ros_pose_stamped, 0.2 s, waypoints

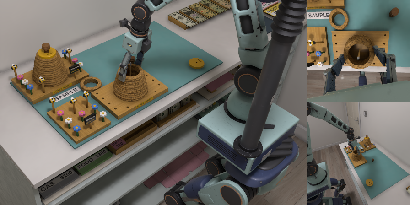R 456 152 129, 17 5 -98, 26 -97 0, 96. Base. Camera -430 917 1021, 52 -53 -67, -68 -73 5
pose: {position: {x: 0.4561, y: 0.1516, z: 0.1291}, orientation: {x: -0.988, y: -0.128, z: -0.088, w: 0.012}}
gripper: {position: 0.0960}
base: {forward: 0.0000, left: 0.0000, turn_left: 0.000}

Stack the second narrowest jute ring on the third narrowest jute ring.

gripper: {position: 0.1075}
base: {forward: -0.0001, left: 0.0001, turn_left: 0.000}
